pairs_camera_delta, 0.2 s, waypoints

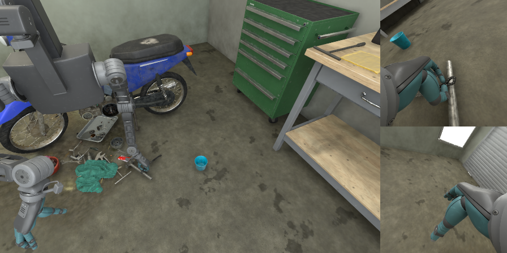R -470 336 632, 10 67 73, -45 69 -57, 96, tips 15 -12 123, 21 106 124, 4 106 125, -13 107 122. L -369 352 1524, -16 76 63, -95 -29 10, 2, tips 18 -32 107, 20 -53 108, 7 -45 63, -10 -43 56. Base. Camera 1370, 0 -70 -72

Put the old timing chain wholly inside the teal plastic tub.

R: position x=+0 y=+0 z=+0 | L: position x=-14 y=+20 z=-19 grip=-2 thumb thumb_x=+0 thumb_y=-2 thumb_z=-2 index index_x=+1 index_y=+5 index_z=-3 middle middle_x=+0 middle_y=+0 middle_z=+0 ring ring_x=+0 ring_y=+1 ring_z=+1 | base forward=+0 left=+0 turn_left=+0.0
